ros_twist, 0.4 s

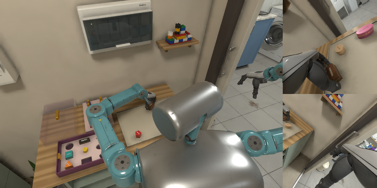R 398 -463 256, 0 0 -100, 100 0 0, 96, tips 15 -12 123, 21 106 124, 4 106 125. L 609 22 32, 0 0 -100, -64 77 0, 42, tips 15 -8 124, 15 -85 125, 6 -44 74. Base. Camera -146 208 826, 74 -12 -66, -19 -98 -3

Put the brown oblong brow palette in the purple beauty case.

right_twist: {linear: {x: 0.000, y: 0.000, z: 0.000}, angular: {x: 0.00, y: 0.00, z: 0.00}}
right_gripper: {position: 0.096}
right_thumb: {thumb_x: 0.000, thumb_y: 0.000, thumb_z: 0.000}
right_index: {index_x: 0.000, index_y: 0.000, index_z: 0.000}
right_middle: {middle_x: 0.000, middle_y: 0.000, middle_z: 0.000}
left_twist: {linear: {x: 0.000, y: 0.000, z: 0.000}, angular: {x: 0.00, y: 0.00, z: 0.00}}
left_gripper: {position: 0.031}
left_thumb: {thumb_x: 0.000, thumb_y: -0.013, thumb_z: 0.000}
left_index: {index_x: 0.000, index_y: 0.016, index_z: 0.000}
left_middle: {middle_x: 0.000, middle_y: 0.000, middle_z: 0.000}
cmd_vel: {linear: {x: 0.000, y: 0.000}, angular: {z: 0.000}}
